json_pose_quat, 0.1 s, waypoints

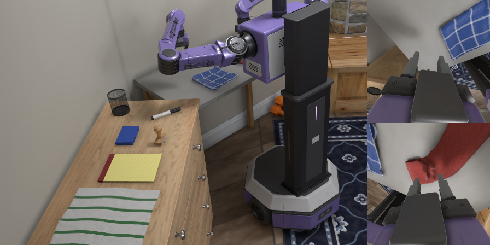R 451 -60 145, -12 14 -98, 65 -74 -18, 47. L 421 357 231, 1 0 -100, -57 -82 -1, 49. Base. Camera -1177 1185 1093, 74 -36 -57, -52 -84 -14
{"right": {"position": [0.451, -0.060, 0.145], "rotation": [0.086, -0.931, -0.353, 0.029], "gripper": 0.047}, "left": {"position": [0.421, 0.357, 0.231], "rotation": [0.003, -0.955, 0.297, -0.002], "gripper": 0.049}, "base": [0.000, 0.000, 0.000]}

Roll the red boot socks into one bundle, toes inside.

{"right": {"position": [0.405, -0.011, 0.180], "rotation": [0.048, -0.935, -0.350, 0.017], "gripper": 0.052}, "left": {"position": [0.421, 0.357, 0.230], "rotation": [0.002, -0.953, 0.302, -0.002]}}
